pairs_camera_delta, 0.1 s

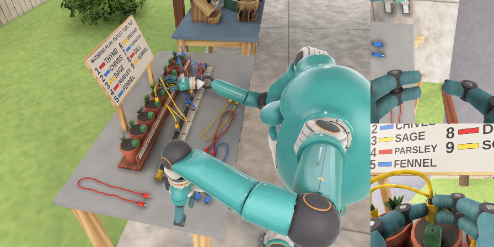R -123 -197 1454, -99 3 10, 5 -66 75, 5, tips 0 -13 130, 12 8 131, -12 11 131. L 1 249 808, 8 76 65, -25 65 -72, 26, tips 0 22 130, 12 -21 131, -12 -21 130. Base. Camera 933, -8 -76 -65

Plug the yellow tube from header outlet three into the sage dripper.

R: position x=+2 y=+1 z=+1 rotation rx=+1.1 ry=+0.4 rz=-0.6 grip=-5 thumb thumb_x=+0 thumb_y=+19 thumb_z=-13 index index_x=+0 index_y=-14 index_z=-9 middle middle_x=+0 middle_y=-17 middle_z=-10 | L: grip=+1 thumb thumb_x=+0 thumb_y=+0 thumb_z=+0 index index_x=+0 index_y=+0 index_z=+0 middle middle_x=+0 middle_y=+0 middle_z=+0 | base forward=+0 left=+0 turn_left=+0.0
